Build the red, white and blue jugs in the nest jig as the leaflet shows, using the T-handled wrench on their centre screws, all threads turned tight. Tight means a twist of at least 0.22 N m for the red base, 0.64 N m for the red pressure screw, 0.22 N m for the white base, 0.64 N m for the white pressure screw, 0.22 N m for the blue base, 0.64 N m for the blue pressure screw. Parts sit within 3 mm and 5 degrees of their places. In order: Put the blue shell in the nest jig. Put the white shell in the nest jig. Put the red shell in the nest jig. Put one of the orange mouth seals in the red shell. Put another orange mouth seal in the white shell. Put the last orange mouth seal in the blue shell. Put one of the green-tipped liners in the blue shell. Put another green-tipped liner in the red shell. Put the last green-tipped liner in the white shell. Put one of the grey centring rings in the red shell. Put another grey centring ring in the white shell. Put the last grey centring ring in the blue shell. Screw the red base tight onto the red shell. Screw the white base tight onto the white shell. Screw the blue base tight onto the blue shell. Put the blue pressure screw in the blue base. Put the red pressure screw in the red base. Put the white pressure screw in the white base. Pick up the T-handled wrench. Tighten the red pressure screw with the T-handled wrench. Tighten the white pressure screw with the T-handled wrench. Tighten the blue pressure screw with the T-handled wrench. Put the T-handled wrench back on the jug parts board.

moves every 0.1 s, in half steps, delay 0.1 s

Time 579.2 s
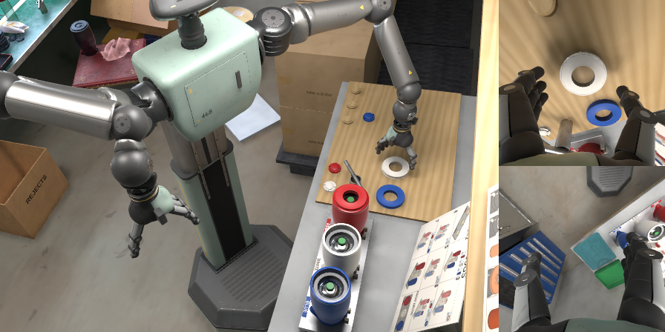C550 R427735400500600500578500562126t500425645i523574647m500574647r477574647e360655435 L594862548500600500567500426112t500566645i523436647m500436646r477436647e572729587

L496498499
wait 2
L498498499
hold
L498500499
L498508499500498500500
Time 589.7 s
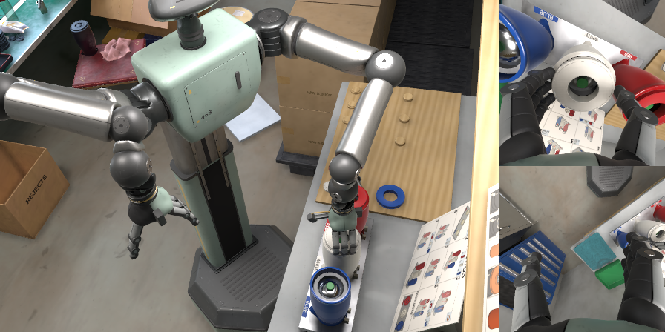C550 R426735399500600500578500562126t500425645i523574647m500574647r477574647e360655435 L532824444500600500498500600094t500558645i523452646m500446646r477450647e564720503

Lt500473499i500514499m500515500r500514499
Lt500472498i500516499m500517499r500516499
L501498504500502500500i500516499
L499498504500516500500m500517500
L499498504500536500500
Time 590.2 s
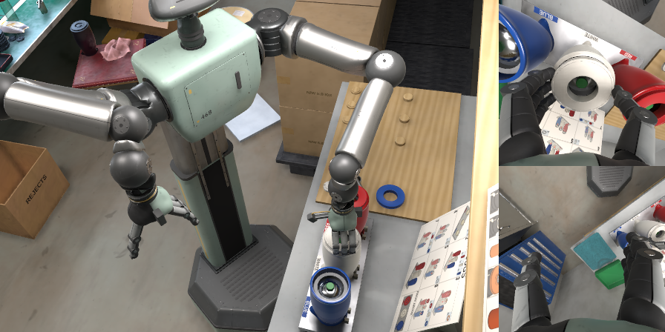C550 R426735400500600500578500562126t500425645i523574647m500574647r477574647e360655435 L532824444500600500500500600091t500556645i523453646m500447646r477452647e564720503

L499498502500564500500
L499498502500588500500e492474487
L499498504500600500500
L499500504500602500500
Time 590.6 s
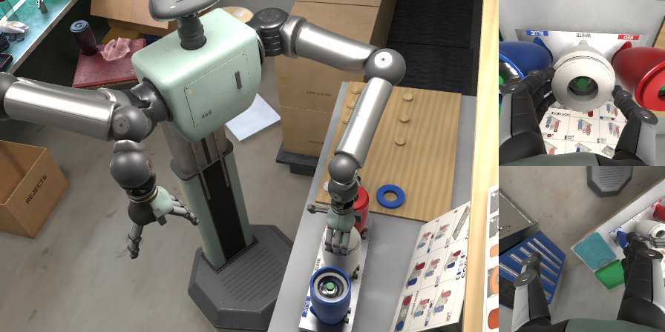C550 R427735400500600500578500562126t500425645i523574647m500574647r477574647e360654435 L532824445500600500550500586091t500556645i523453646m500448646r477452646e563715501

L499498502498602499500
L501498504500604500500e489474488
L501500504500602500500
L501500504500602500500e487474488
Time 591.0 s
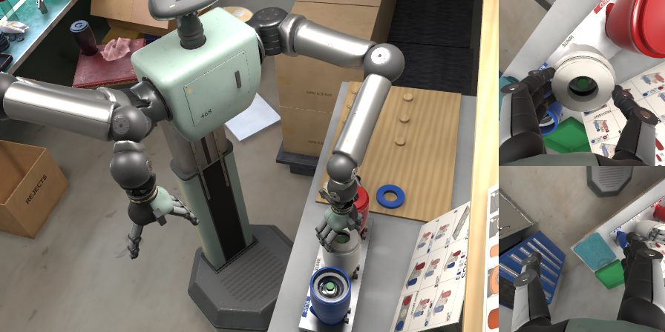C550 R426735400500600500578500562126t500425645i523574647m500574647r477574647e360655435 L532824445500600500596500527091t500556645i523453646m500448646r477452646e561710499

L499500504500604500500
L499498502500604500500
L501498503499602502500e495490496
L501500504499602502500e500504500
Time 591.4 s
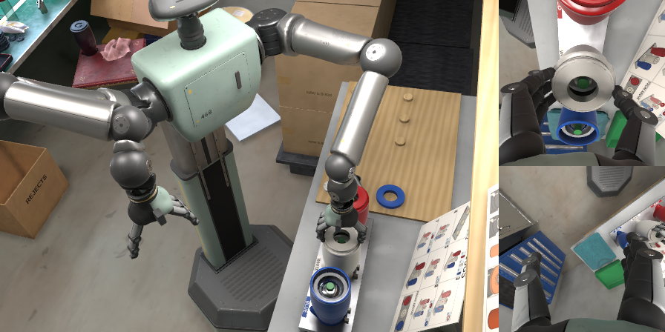C550 R426735400500600500578500562126t500425645i523574647m500574647r477574647e360655435 L532824445500600500588500452091t500556645i523453646m500448646r477452646e559706497

L501500504498602499500e503504503
L501500504498602499500e499504497
L501498503500602500500e499502497
L499500502499602502500e500500500
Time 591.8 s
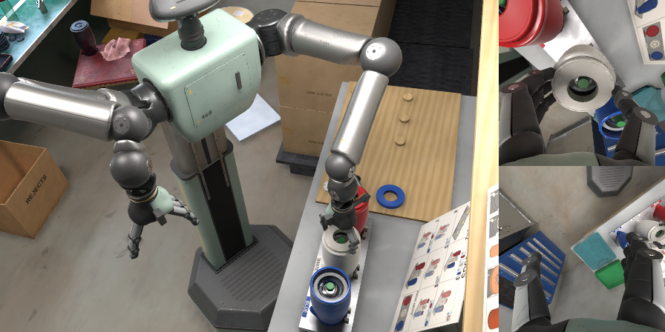C550 R427735400500600500578500562126t500425645i523574647m500574647r477574647e360655435 L533824445500600500530500405091t500556645i523453646m500448646r477452646e559706498

L499500502499602502500e500500500
L499498502500604500500e499504497
L499498502498604499500
L499500502497604501500e503506503
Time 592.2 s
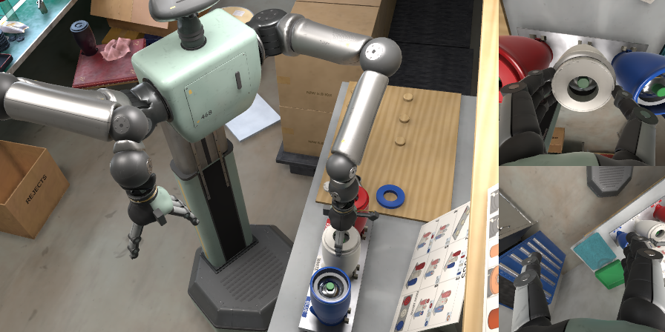C550 R427735400500600500578500562126t500425645i523574647m500574647r477574647e360655435 L533824445500600501455501411091t500556645i523453646m500448646r477452646e559705497

L499498502499602502500
L500498500499602502500e502508501
L500500500497596501500
L499500502497586501500
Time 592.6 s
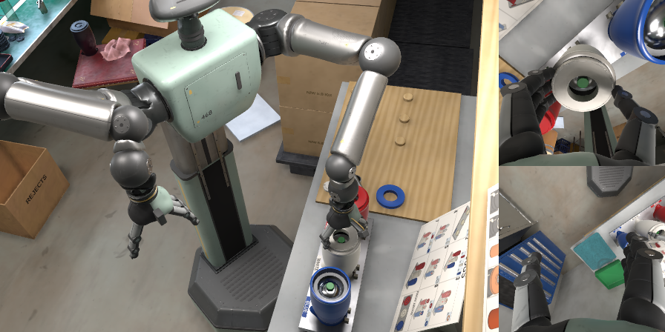C550 R426735400500600500578500562126t500425645i523574647m500574647r477574647e360655436 L533824445501600501406501465091t500556645i523453646m500448646r477452646e559706497

L499500502499562502500
L499500502499538502500
L499500502499520502500
hold
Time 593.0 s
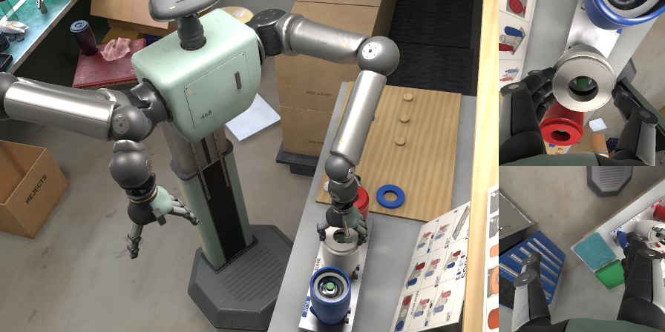C550 R426735400500600500578500562126t500425645i523574647m500574647r477574647e360655435 L533824445501600500400501504091t500556645i523453646m500448647r477452646e557703496

hold
L501500504t500479500i500512500m500512500r500511500
Lt500493501i500504500m500504500r500504500
Lt500501500i500499500m500499500r500499500
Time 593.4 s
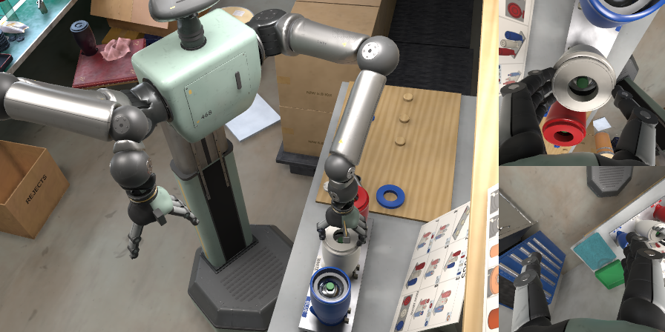C550 R426735400500600500578500562126t500425645i523574647m500574647r477574647e360655435 L533824445501600500400501506091t500556645i523453646m500447647r477452646e557703496

hold
Li500499500m500499500r500499500
L499498502t500501500i500499500m500499500r500499500
L499490502t500503500i500497500m500497500r500497500
L499480504t500505500i500491500m500494500r500491500
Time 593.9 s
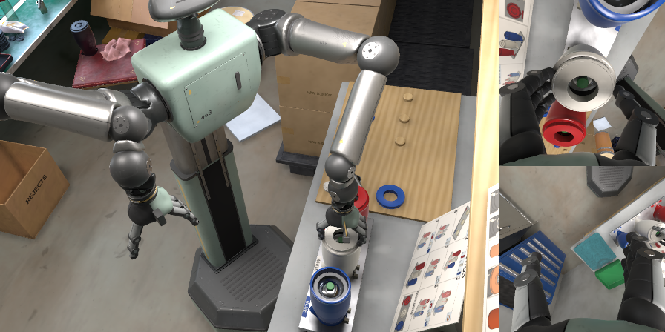C550 R426735400500600500578500562126t500425645i523574647m500574647r477574647e360655436 L533824445500600500400500506096t500559645i523451646m500445646r477450646e557703496

L499478504t500506500i500488500m500491500r500488500
L499482504t500504500i500490500
L499490504t500502500m500496500r500495500
Lm500499500
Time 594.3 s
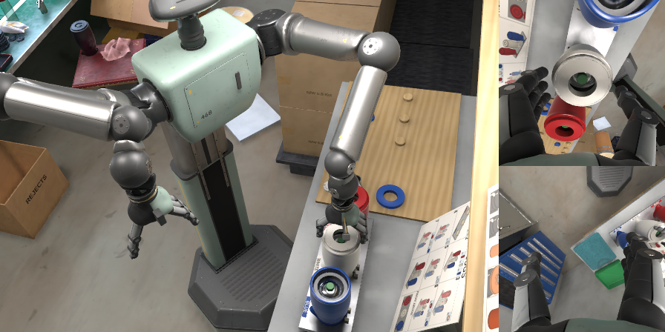C550 R426735400500600500578500562126t500425645i523574647m500574647r477574647e360655436 L532820445500600500400500506110t500564645i523439646m500437647r477439646e558701497

Lm500502500
Lm500502500
L499498502500496500500t500496500i500502500r500502500
L499498502500482500500t500492500i500506500m500504500r500506500
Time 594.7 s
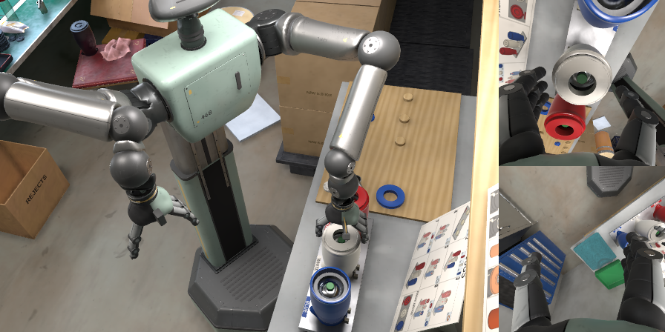C550 R426735399500600500578500562126t500425645i523574647m500574647r477574647e360655436 L532820445500600500400500505108t500564645i523439646m500438647r477438646e558701497

L499498504500462500500t500489500i500509500m500507500r500509500
L501500504500434500500t500490500i500511500m500510500r500511500
L501500503500410500500t500492500i500511500m500511500r500511500
L501498503500400500500i500511500m500511500r500511500
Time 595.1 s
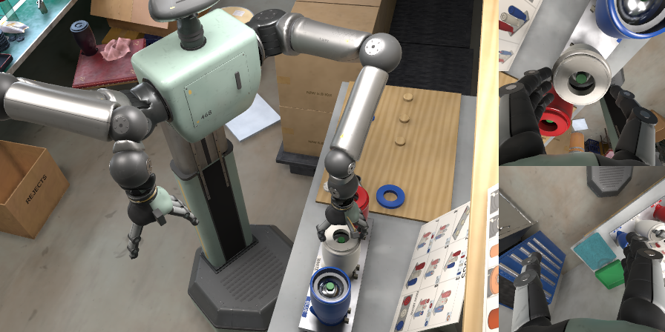C550 R426735400500600500578500562126t500425645i523574647m500574647r477574647e360655436 L532820445500600500408500460088t500553645i523450646m500448647r477450646e560705499

L501498504500398500500t500495500i500511500m500511500r500511500
L501500503500396500500t500494500i500511500m500512500r500511500
L499500502500394500500t500492500i500505500m500505500r500505500
L499498502501396498500t500491500i500504500m500505500r500505500e507522504
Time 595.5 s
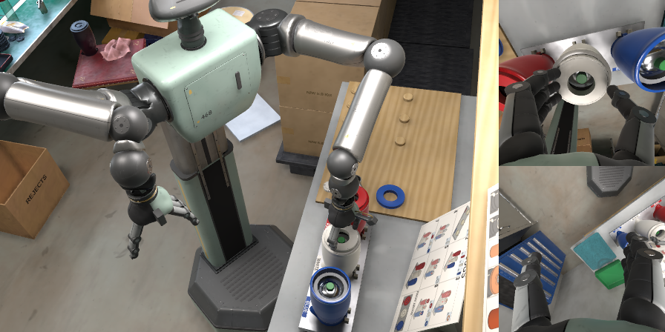C550 R426735400500600500578500562126t500425645i523574647m500574647r477574647e360655436 L532820445500600500463500407070t500548645i523462646m500460647r477461646e563711502

L499498502501396498500t500491500m500504500
L499500502500396500500t500499500i500504500r500503500
L499500504500398500500t500492499i500507499m500508499r500507499
L501498503500396500500t500498500i500501500m500501500r500501500
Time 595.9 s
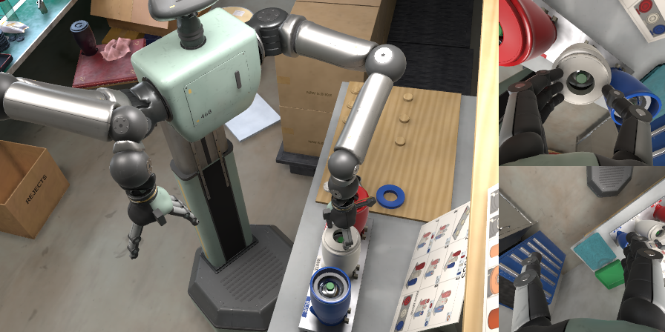C550 R426735400500600500578500562126t500425645i523574647m500574647r477574647e360655435 L532820445500600500539500408059t500541645i523466646m500465646r477465646e564717503

Re505500497 L499498502500396500500t500495500i500501500m500502500r500501500e503520503
L499500504500396500500t500499501i500497501m500498501r500497501
L499498504501396498500m500498500e499508497
Re504500499 L499500502500396500500e499498497
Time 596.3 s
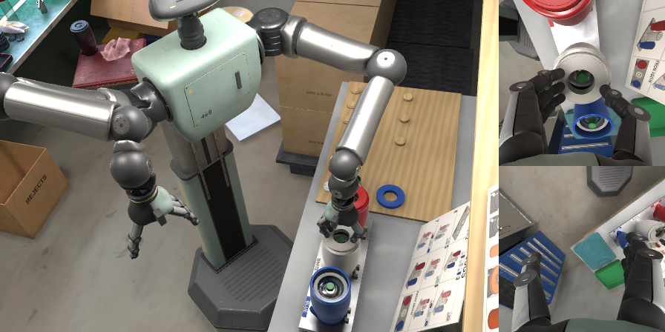C550 R427735400500600500578500562126t500425645i523574647m500574647r477574647e360655435 L532820445500600500592500462055t500538645i523465647m500465647r477465647e565720504

L499498502500396500500i500499500
L501498503500396500500e499498497
L501500504500394500500
Re506500495 L499498502500396500500e499496497
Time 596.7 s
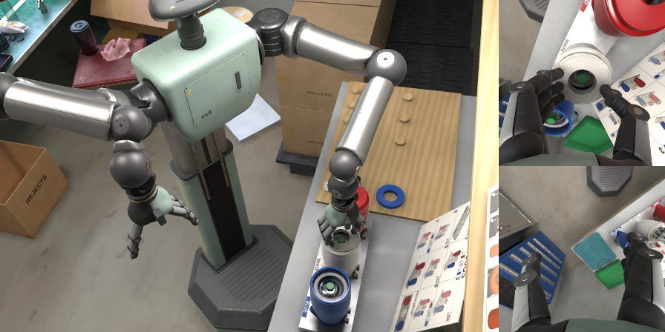C550 R426735400500600500578500562126t500425645i523574647m500574647r477574647e360655435 L532820445500600500592500539056t500538645i523464647m500464646r477464647e565720504

L499500504500396500500e497494495
L499496502500396500500
L501498504500396500500e500500500
L501500504500396500500
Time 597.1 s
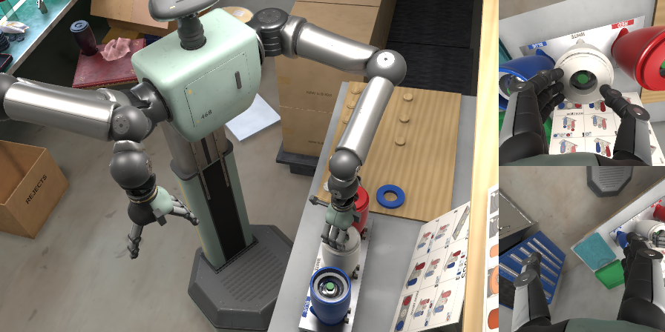C550 R426735400500600500578500562126t500425645i523574647m500574647r477574647e360655435 L532821445500600500538500592056t500538645i523464647m500464646r477464647e565720504

L499498502500396500500e499506497
L501500504500404500500e499496497
L501498503500414500500
L499498504500436500500e500506500
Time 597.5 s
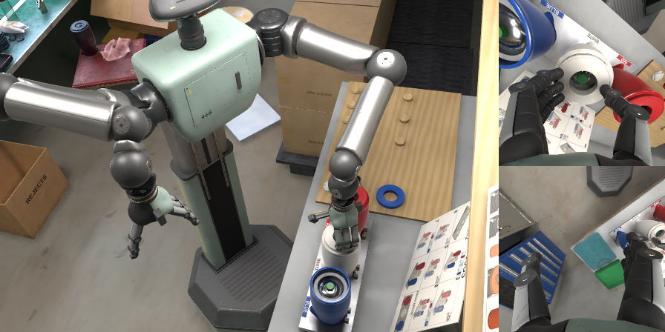C550 R426735400500600500578500562126t500425645i523574647m500574647r477574647e360655435 L532821445500600500468500595056t500538645i523464647m500464646r477464647e565721504

L499498502500460500500
L499498502500482500500
hold
hold
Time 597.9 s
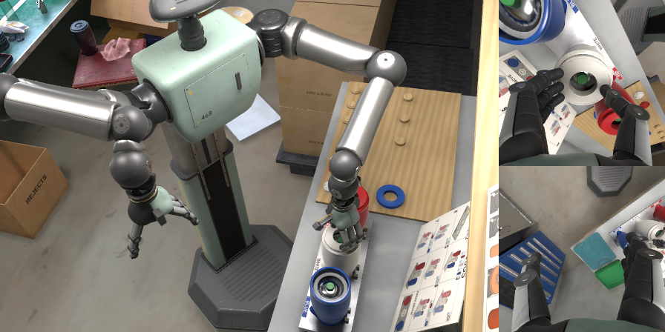C550 R426735400500600500578500562126t500425645i523574647m500574647r477574647e360655436 L532820445500600500451499587056t500538645i523464647m500464646r477464647e565721504

L501500504
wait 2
L499500502
L499506502
L499512502
L501514504
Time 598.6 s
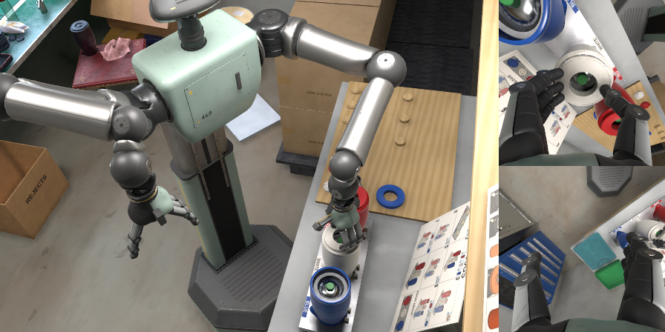C550 R426735400500600500578500562126t500425645i523574647m500574647r477574647e360655436 L532821445500600500451500587056t500538645i523465647m500464646r477465647e565722504

L501518504500510500500r500499500
L501520504500528500500i500499500
L501520504500552500500
L501522504500574500500t500499500
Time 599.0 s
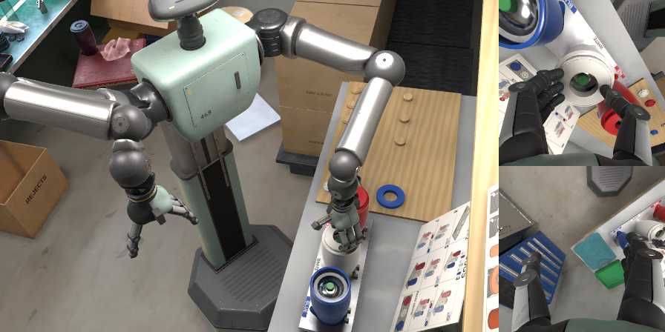C550 R426735400500600500578500562126t500425645i523574647m500574647r477574647e360655435 L532821444500600500464500593056t500538645i523465646m500464646r477465646e564721504

L500522506500588500500t500499500i500498501m500500501r500498501
L502522507500592500500
L502520507500592500500i500497501m500499501
L505522506500592500500t500498500r500497501
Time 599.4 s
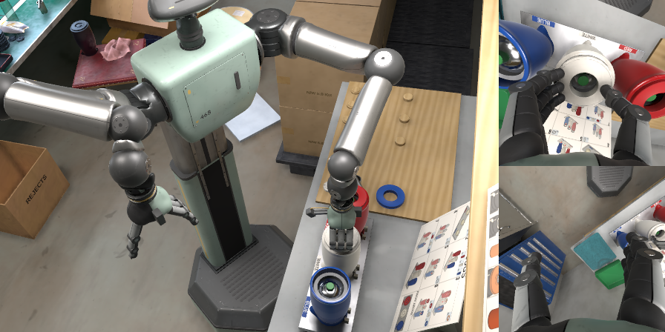C550 R426735400500600500578500562126t500425645i523574647m500574647r477574647e360655435 L532821444500600499527501596056t500539645i523465646m500465646r477465646e564718503

L505522506502594501500m500499501
L505522504501594498500i500497501r500497501
L505522504501592498500i500497501r500497501
L505522504501592498500t500498501i500497501r500497501
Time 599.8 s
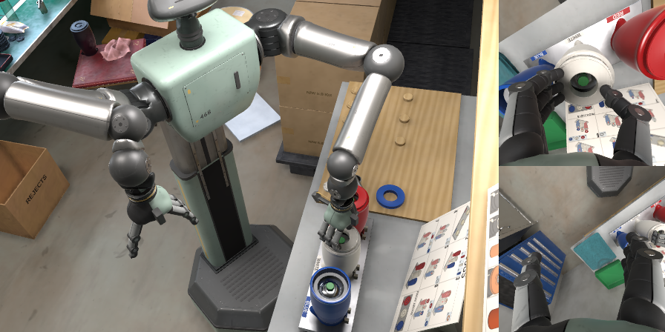C550 R426735400500600500578500562126t500425645i523574647m500574647r477574647e360655435 L532821445500600499582501557056t500538644i523464646m500464646r477465646e563715502

L506522502501592498500r500497501
L504520501501594498500
L504520501501592498500m500501501
L501522503501592498500t500500501i500499501
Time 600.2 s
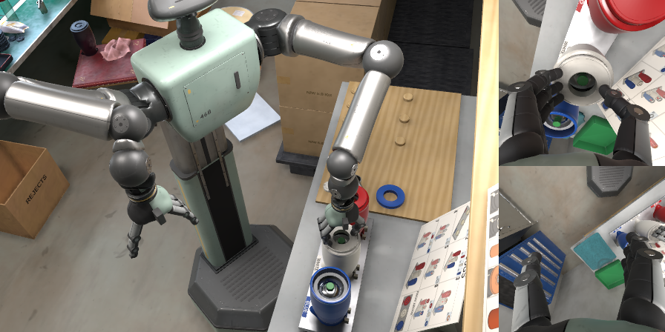C550 R426735400500600500578500562126t500425645i523574647m500574647r477574647e360655435 L532821445499600500600501492056t500536645i523463646m500462647r477463647e562711501

L501520503499594497500t500501501m500503501
L499520502498594499500t500502501i500500501
L500520500498592499500i500501501
L500522500498594499500t500503501m500505500r500501500
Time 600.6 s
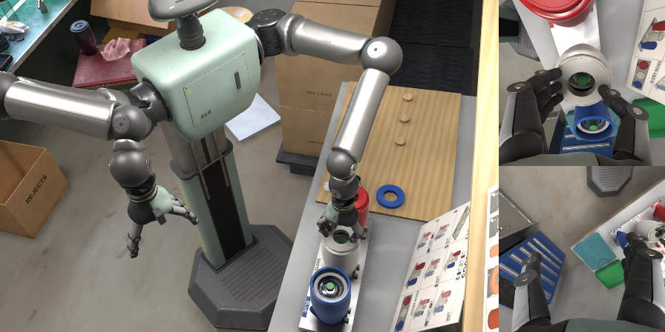C550 R426735400500600500578500562126t500425645i523574647m500574647r477574647e360655435 L533822445499600500572501431056t500535645i523462647m500461647r477462647e560706499

L499522502498592499500t500504501i500502501r500501500
L497520501498594499500m500506500
L499520502498594499500t500505501i500503500m500506500
L499520502497592501500t500505501m500507500r500502500
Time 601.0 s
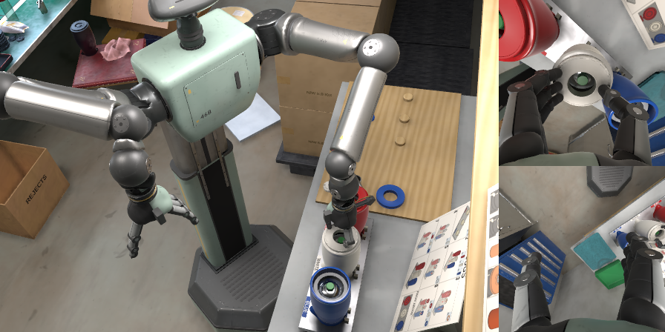C550 R426735400500600500578500562126t500425645i523574647m500574647r477574647e360655435 L532822445500600501512501401056t500535645i523462647m500462647r477462647e557702497

L499520502497594501500t500506501i500503500
L499520502497594501500i500503500m500507500
L499520502497592501500m500507500
L497520501499594502500t500506501i500503501m500507500
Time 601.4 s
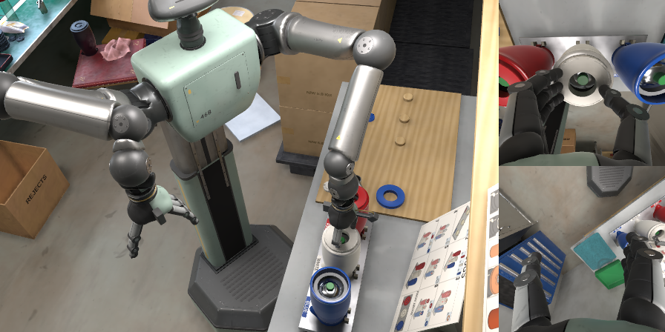C550 R426735400500600500578500562126t500425645i523574647m500574647r477574647e360655435 L533822445500600500446501416056t500537645i523463647m500463647r477464647e554697495

L497520501499594502500r500501500
L497520501499594502500
L497520501499592502500i500502500m500506500
L494520505501572503500
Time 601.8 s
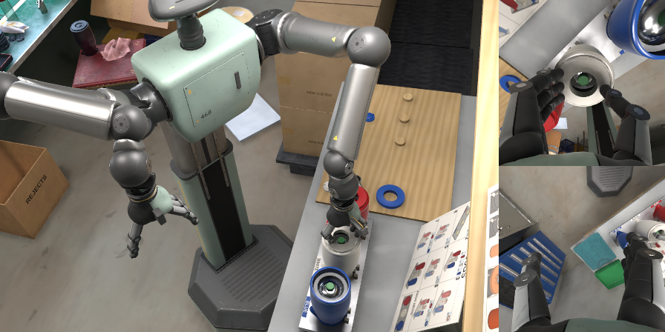C550 R426735400500600500578500562126t500425645i523574647m500574647r477574647e360655435 L533822444501600500405501468053t500538645i523464647m500467647r477465647e550693492

L501500503500478500500t500503500m500501500
Lr500499500
Lt500500499i500501500m500497500r500499500
Lt500497500i500499500m500495500
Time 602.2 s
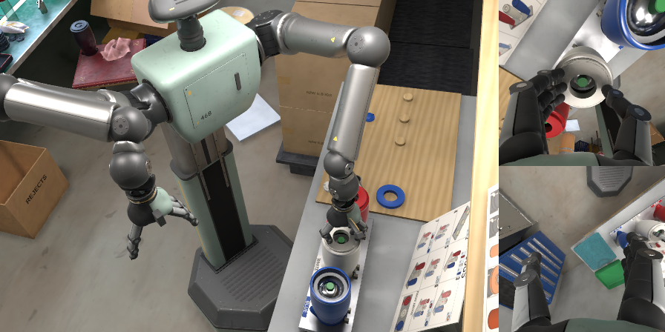C550 R427735399500600500578500562126t500425645i523574647m500574647r477574647e360655436 L533822444501600500406501466054t500541645i523466647m500469646r477465646e551694493

Li500498500m500494500
L499496504t500500499i500494500m500492500r500495500
L499486504t500505500i500491500m500491500r500492500
L503476505499500502500t500509500i500490500m500490500r500490500e512496514
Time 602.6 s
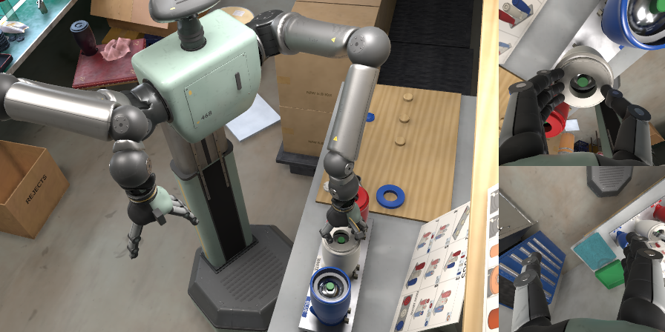C550 R426735400500600500578500562126t500425645i523574647m500574647r477574647e360655436 L533821444501600500406501467060t500540645i523463647m500462646r477463646e551693493

L512474516501496503500t500511500i500489500m500490500r500489500e527502527
L524474531501486503500t500512500i500489500m500489500r500489500e541508542
L542474551500474500500t500512500i500489500m500489500r500489500e564522571
L557478573500458500500t500512500i500489500m500488500r500489500e577536596
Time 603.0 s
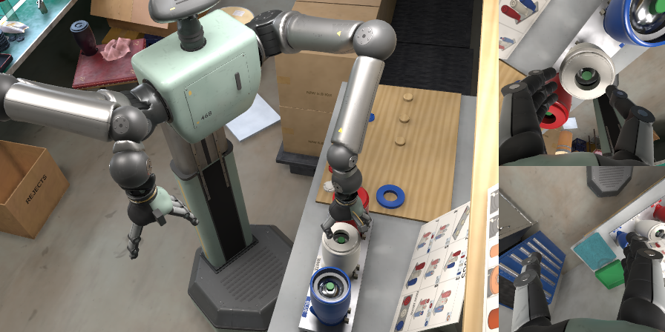C550 R426735399500600500578500562126t500425645i523574647m500574647r477574647e360655436 L537816448500600500408500460083t500551645i523450647m500450647r477450647e560694504

L571482588500440500500t500513500i500488500m500488500r500488500e579548615
L576490591500428500500t500510500e564540617
L576502591500418500500
L569516587501414498500t500503500e535540601
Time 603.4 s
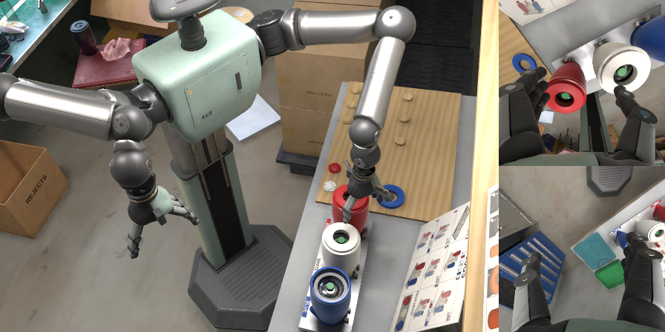C550 R427735400500600500578500562126t500425645i523574647m500574647r477574647e360655436 L552813467499600500437499422109t500564645i523437647m500437647r477437647e575702529

L566530584501414498500e527552595
L564548581502416501500e520556590
L563562579500420500500e511562583
L559574578500424500500
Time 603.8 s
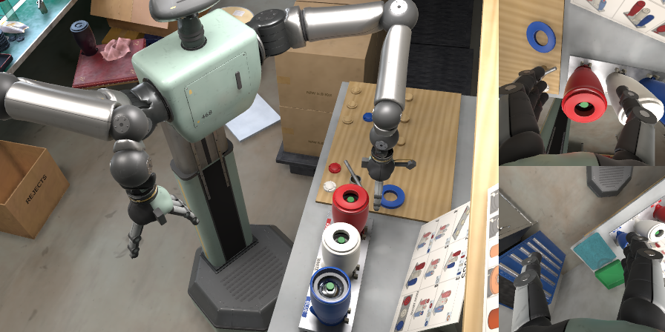C550 R426735400500600500578500562126t500425645i523574647m500574647r477574647e360655435 L567821484500600500496500400112t500566645i523437647m500437647r477437647e579714550

L550580573500432500500
L545586569501438498500
L537586568501446498500
L533584569500452500500
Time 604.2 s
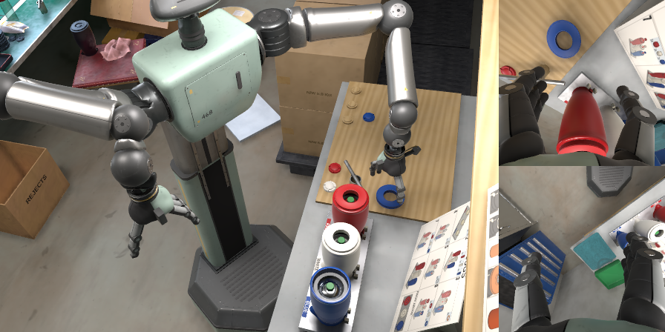C550 R427735400500600500578500562126t500425645i523574647m500574647r477574647e360655435 L579839500500600500545500411112t500566645i523436647m500437647r477437647e579724561

L524574562498464499500e492544533
L516566555498474499500
L508558542501482498500
L504546527501490498500
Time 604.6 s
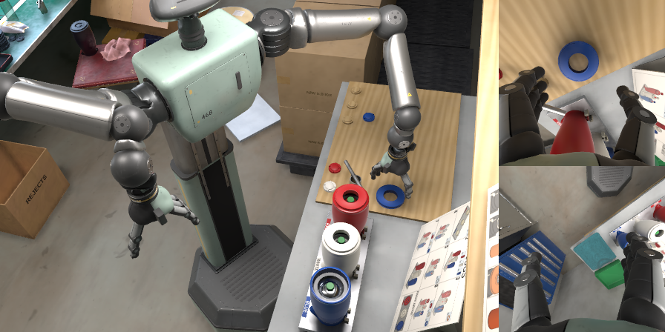C550 R427735400500600500578500562126t500425645i523574647m500574647r477574647e360655435 L584855513499600500566500425112t500566645i523436647m500437647r477437647e577732566

L500532513500496500500
L498518506500498500500
hold
L498500499
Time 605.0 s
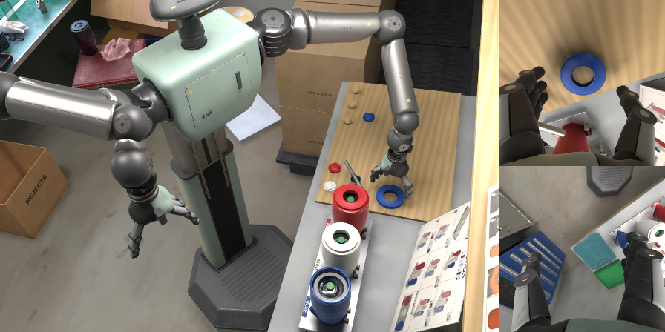C550 R427735400500600500578500562126t500425645i523574647m500574647r477574647e360655435 L584862516500600501569501427112t500566645i523436647m500437647r477437647e577734566

hold
hold
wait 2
L498498499
L496498499
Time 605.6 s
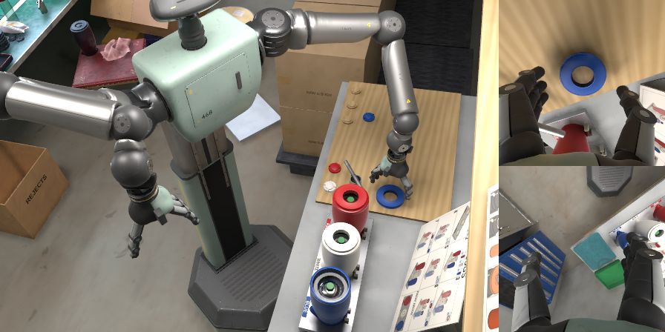C550 R427735400500600500578500562126t500425645i523574647m500574647r477574647e360655435 L584862515500600500569500427112t500566645i523436647m500437647r477437647e577734565

hold
hold
L497508501
L498518499
